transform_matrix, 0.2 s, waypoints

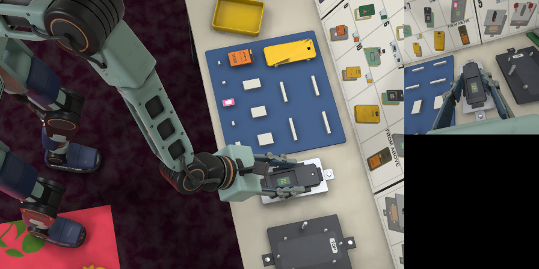R 708 -87 865, 70 28 -66, 38 -92 0, 46. Camera 654 -508 2194, -10 34 -94, 98 18 -4
matrix: 0.610 0.380 0.695 0.708 0.253 -0.925 0.283 -0.087 0.751 0.003 -0.660 0.865; gripper: 0.046

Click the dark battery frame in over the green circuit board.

matrix: 0.609 0.380 0.696 0.708 0.253 -0.925 0.284 -0.087 0.751 0.003 -0.660 0.867; gripper: 0.038
